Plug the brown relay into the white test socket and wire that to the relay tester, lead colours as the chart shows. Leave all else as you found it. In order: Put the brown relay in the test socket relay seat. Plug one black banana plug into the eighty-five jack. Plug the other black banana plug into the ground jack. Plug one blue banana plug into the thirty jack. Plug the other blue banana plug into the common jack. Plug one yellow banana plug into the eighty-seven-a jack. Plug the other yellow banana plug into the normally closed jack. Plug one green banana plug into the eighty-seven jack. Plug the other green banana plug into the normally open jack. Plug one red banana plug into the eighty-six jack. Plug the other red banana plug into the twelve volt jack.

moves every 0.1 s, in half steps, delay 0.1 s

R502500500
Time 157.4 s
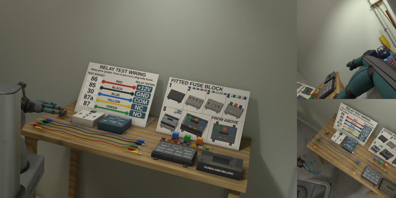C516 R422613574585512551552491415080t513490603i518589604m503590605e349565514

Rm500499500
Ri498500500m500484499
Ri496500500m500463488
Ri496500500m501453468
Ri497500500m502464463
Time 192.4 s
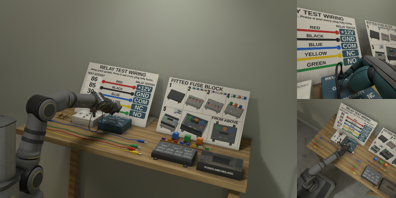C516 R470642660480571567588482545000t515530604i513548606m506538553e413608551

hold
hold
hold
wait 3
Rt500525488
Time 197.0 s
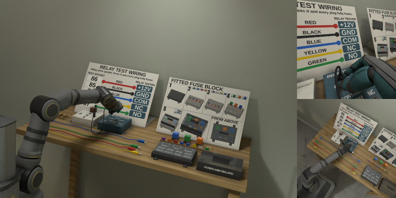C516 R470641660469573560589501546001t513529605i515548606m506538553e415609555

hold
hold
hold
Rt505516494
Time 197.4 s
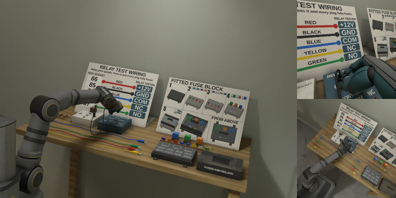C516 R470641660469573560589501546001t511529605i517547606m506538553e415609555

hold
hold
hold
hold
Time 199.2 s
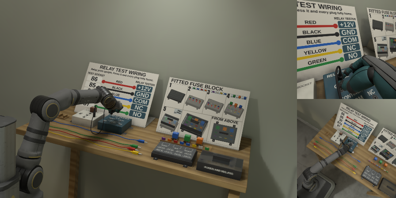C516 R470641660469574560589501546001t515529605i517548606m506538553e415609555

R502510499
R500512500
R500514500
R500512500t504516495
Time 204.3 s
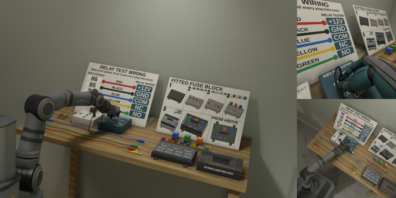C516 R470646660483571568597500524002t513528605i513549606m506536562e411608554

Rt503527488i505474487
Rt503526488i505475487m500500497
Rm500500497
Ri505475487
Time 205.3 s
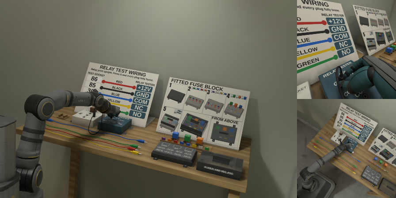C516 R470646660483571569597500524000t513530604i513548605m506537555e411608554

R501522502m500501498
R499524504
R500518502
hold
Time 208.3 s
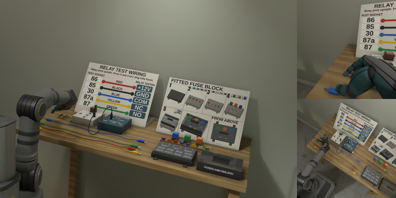C516 R399648656432569525535500594014t513520604i513559605m505537563e407606543

hold
hold
hold
hold
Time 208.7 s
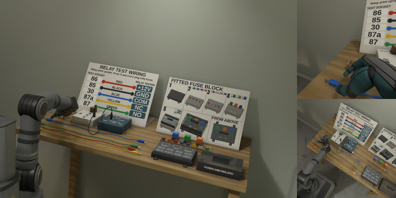C516 R399654656431569521530500595014t513520604i513559605m505537563e407606546

R484506504t499504500i500495500
R471514509
R466524512t500504500i501494500
R475528510t500504500i500494500
R486520505i500494500
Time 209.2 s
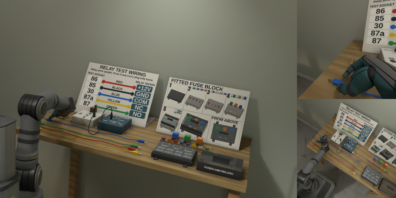C516 R395656657431569521530500595009t512524604i513554605m505537563e406606547

R493510502t500503500i500494500
Rt500504500i501494500
R502498500t500501500i500497499
R506480501501496494500t501510497i502489495m500500498
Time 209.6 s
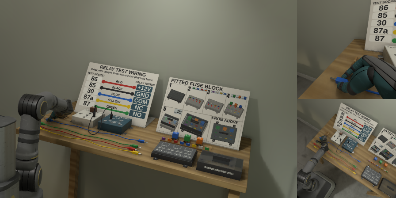C516 R393659658431569521530500595003t513527604i513549606m505537563e406606548

R512458503504492484500t502520492i504480490m500500497
R519436507510482469500t503526488i505475487
R526424511514474454500m500500497
R534422513518468445500t503525489
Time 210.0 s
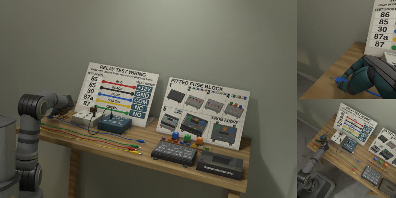C516 R394653658436574520525496597001t513528604i514547605m505537560e406606547

R540424514519464441500m500500497
R548434514519464441500i505474486
R554444516517464440500e495508530
R562454518517464440500m500500498
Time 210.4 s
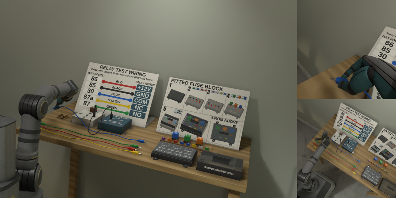C516 R401641660460590518501480598001t512529604i514547605m505537557e406607550

R565464519517464440500
R574474519520464439500
R578480520520466439500i505475487m500500498
R579482520520464439500
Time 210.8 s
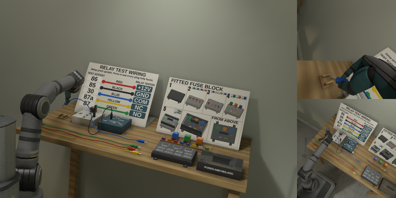C516 R414634664490597523471475592001t512529604i514547605m505537556e406609556

R579484520519464441500
R580488518519464441500t504524489m500501498
R576496519519466441500
R565516519519466441500
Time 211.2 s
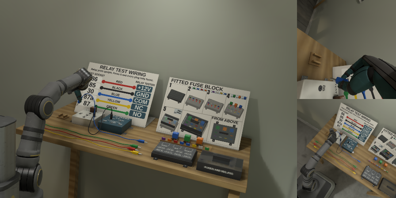C516 R428631667518592535444480580001t512529604i514547605m505537554e409611561

R551540519517468442500
R533554515514472452500
R518552511511480466500
R509536506507488481500
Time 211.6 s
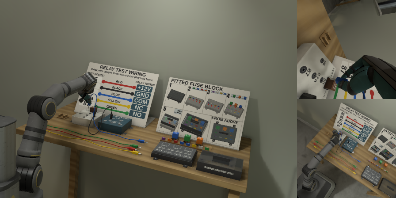C516 R438636671539577550425495566001t513529604i513547605m505538553e410611562

R503518503
hold
hold
hold
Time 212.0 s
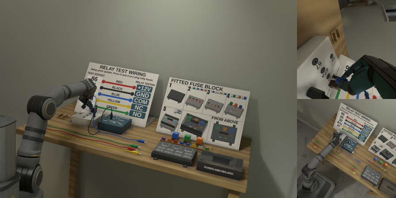C516 R439640672542572555421499562001t513529604i513547605m505538553e410611561

hold
R500502502503500503500
R501506504505500505500
R501510504505500505500
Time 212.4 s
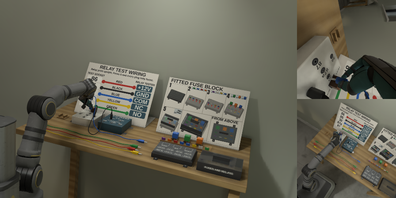C516 R439641672542572555421499562001t513529604i513547605m505538553e410611561

R501510502503500505500
R500512500
R500514498
hold
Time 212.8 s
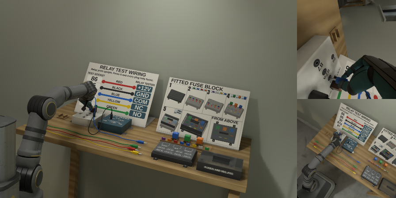C516 R439642673540572557421495562001t513529604i513547605m505538553e411611561

R502506500
hold
hold
hold
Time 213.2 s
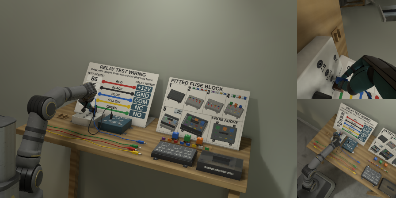C516 R439644673540572557421495562001t512529604i513547605m505538553e411611560

R500512500
R500520500
R502530500
R502530500
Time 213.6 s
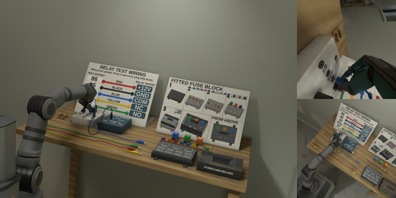C516 R439645673540572557421495562001t512529604i513547605m505538553e411611560

hold
R501520502t506524489
hold
hold
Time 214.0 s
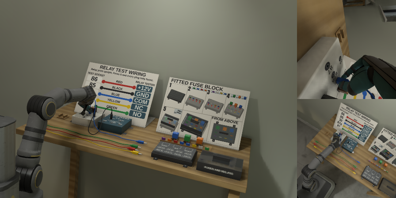C516 R439647672540572557421495562001t511529604i513547605m505538553e411610560

R503512505t506518493i504480491
R503508505t502506498i501493498
R503506505t500499500i500501500
R500500500t500499500i500501500
R493482488t500499500i500502500
R483456471500502500500t500498500i500502500
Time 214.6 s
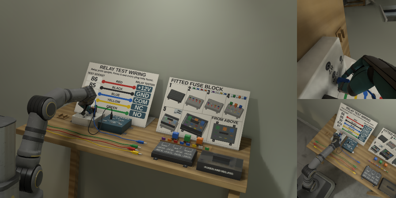C516 R439648673540572557421495562004t511527604i513549606m505538553e411611560

R478420455500512498500t500495500i499507499m500500501
R487394447499526498500t501493500i499509499m500499505
R518386438499540498500t502495501i500507500m500499504
R553400431499550498500m500499506
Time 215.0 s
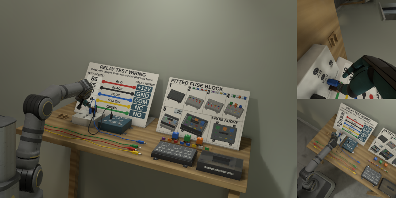C516 R436636666544572554425496566011t511523604i513555605m505538554e409608552

R595438427499554496500i500501500m500501503
R620474427499552496500m500501503
R638500428499550496500m500500502
R642508429499550496500m500500502
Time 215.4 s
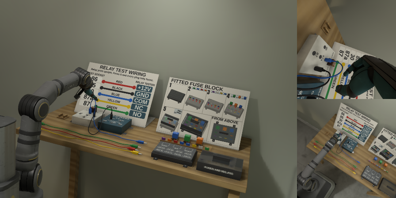C516 R450624653559571538448497586015t512520605i513558605m505538559e408606544

R642512429499550498500
R641512431499548496500m500500501
R639522432499548496500
R634536435499550496500
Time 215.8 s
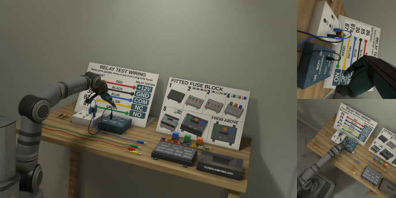C516 R475625640569570519475498597015t512520605i513559605m506537561e410606542

R618560441497550495500m500499501
R602584448497548495500
R583602457499546496500
R567610465499542496500
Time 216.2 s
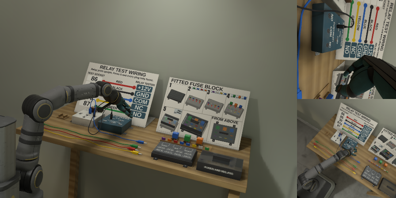C516 R496634629573568497505500600015t513520605i513559605m506537562e412606546

R550598475499534498500
R535578482499526498500e495510542
R521546489
hold
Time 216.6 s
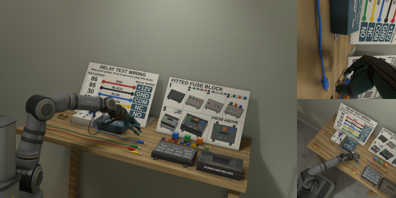C516 R506651623571567480527500596015t513520605i513558605m506536562e412608552

hold
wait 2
R500500500
R500502498t500504500i500498500
R503508488t500506500i500496500
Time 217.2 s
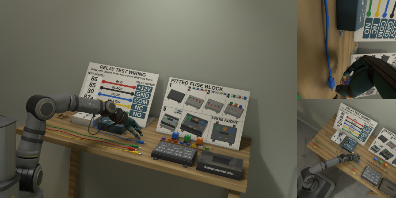C516 R507654622571567478529500596015t513520605i513558605m506536562e412608554

R507516481500498500500
R509526482500496502500t500506499i500496500
R509530488t500505500i500496500
R505522495t500505500i500496500
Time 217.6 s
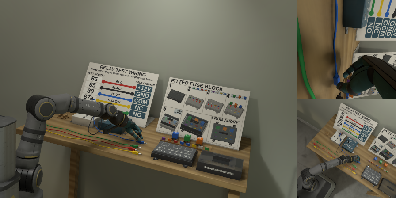C516 R508656620571567479528500596007t513526605i513555605m506536562e412608553

R502512499t500504500i500496500
Rt500505500i500495500
R502498500502500500500t501506498i501495498
R500482502505502505500t502515494i503485494m500500498
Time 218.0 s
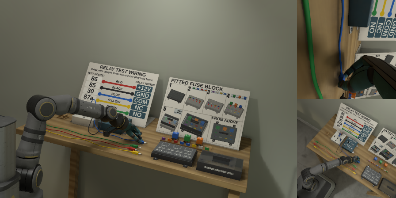C516 R509659619571567480527500596001t512530605i513551606m506536562e412608553

R497460505510506511500t503524488i504477488m500500497
R489440510519512523500t503525487i504476488
R484428514528518534500t503525488m500500497
R477426519535522542500t504524489i503476488m500500497
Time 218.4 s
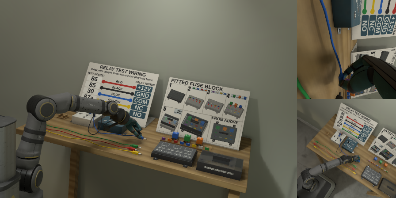C516 R507652620564575482532496595000t511532604i515550605m506536559e413608552

R471426524538524547500
R464434526539524549500t507524489m500500497
R460442529539524549500
R455454532540524547500
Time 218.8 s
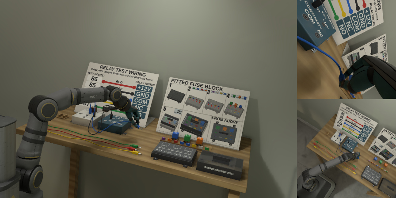C516 R501640624539592493548486587000t511532604i513550605m506537556e414608552

R449462537540524547500m500500498
R445472540541524548500
R440476540541526550500
R438480542539526549500m500501499
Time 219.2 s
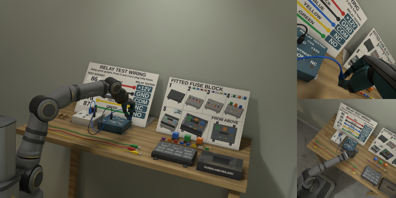C516 R491634631511599513564483575000t513532604i513550605m506537554e415608552

R436484541539524549500
R438490542540524547500
R441498539540524547500
R449518537538524547500
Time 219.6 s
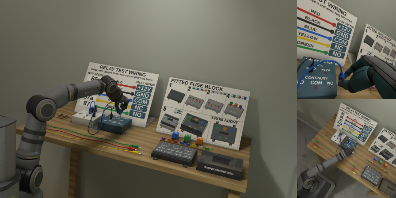C516 R479631639487592536579488560000t514532604i513550605m506537553e413608550

R461540531536522544500
R478554523530518537500
R488552514522514526500
R496536507513508516500
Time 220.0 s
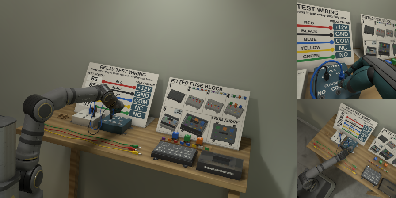C516 R472637645471577556588498548000t514532604i513550605m506538553e412607546

hold
hold
hold
hold
R502506500500500498500t502524488
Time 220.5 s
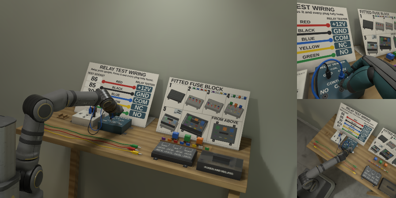C516 R472641646469574560589501546000t514532604i513550605m506538553e412606546

R500512500
R500520500500500498500
R500522500500500498500
R502518500
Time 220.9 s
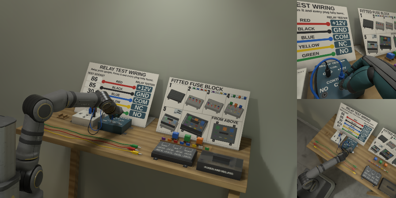C516 R472643646470574560589500546000t513532604i513550605m506538553e412606545

hold
hold
hold
R500512500
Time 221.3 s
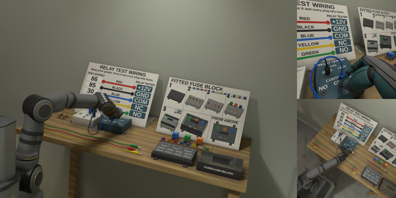C516 R472644646470574560589499546000t514532604i513550605m506538553e412606545

R500522500
R501530502
R501530502
R501528502
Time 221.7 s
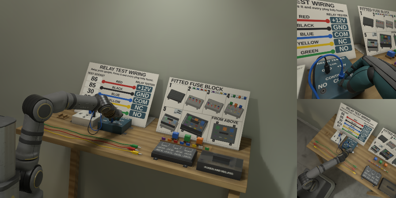C516 R472647646470574561589498545000t515532604i513550605m506538553e412606545

hold
Rt499524489
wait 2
R499512504t499513495i502487495
R499510504t500501500i500500501
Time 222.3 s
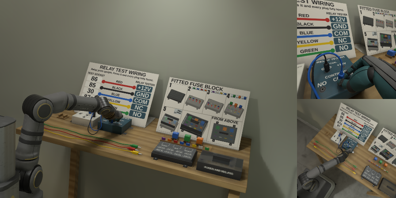C516 R472648646470573561589498545000t516532604i513550605m506538553e412606546

R499508504t500499500i500501500
R502502500t500499500i500501500
R507482487t500498499i500502499
R513460472t500498500i500502500
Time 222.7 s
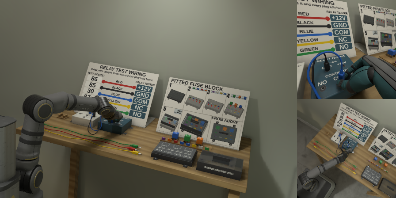C516 R472648646470574560589499546003t516529604i513552605m506538553e412606546

R510428459500494500500t498491500i500507500m500500502
R499402454500486500500i500505500m500499506
R473388454500478500500t497494500m500498506
R445392457500472500500i500501500m500499506
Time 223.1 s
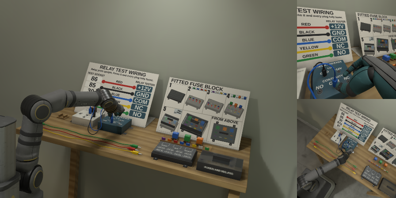C516 R473636639467574559587499550013t515522604i513558605m506537557e411606542

R408422464500470502500
R381458474500468502500m499501503
R361488479498470501500
R354502483498470500500
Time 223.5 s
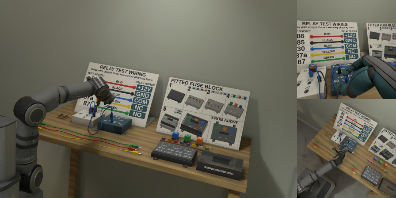C516 R459623633459574553578499562014t513521604i513558605m506536561e409605532

R354508483498470500500e490512427
R353510485500470502500
R355510486500472502500
R355510486500472502500
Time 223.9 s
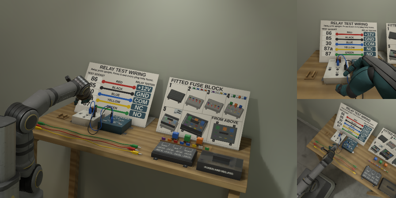C516 R433624630450574545566499575014t513521604i513558605m505537562e406607519

R357518484498470501500
R363534486498468501500
R386562487498468501500
R411588492500470500500
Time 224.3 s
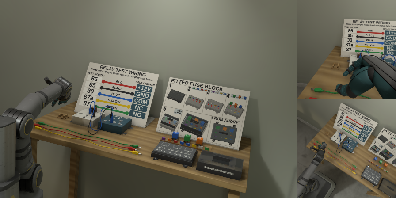C516 R405628626442574534550500586014t513521604i513558605m505537562e405609512

R442608493500472502500
R464614497500474502500
R480600499500480502500
R488576499500486500500
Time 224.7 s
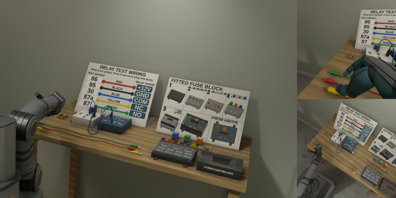C516 R394647625437574524535500594014t513521604i513558605m505537562e409610510

R494544499500492500500
R498520500
hold
hold
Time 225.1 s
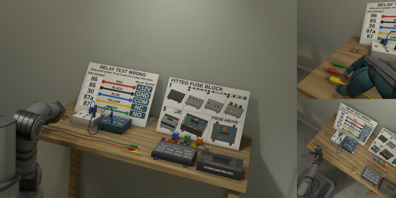C516 R393654624436574521531500595014t513521604i513558605m505537562e413610512

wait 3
R501498502
hold
R501500502
hold
hold
R487506511t500504500i500497500
R474514520500502500500
R470522521t500504500i500497500
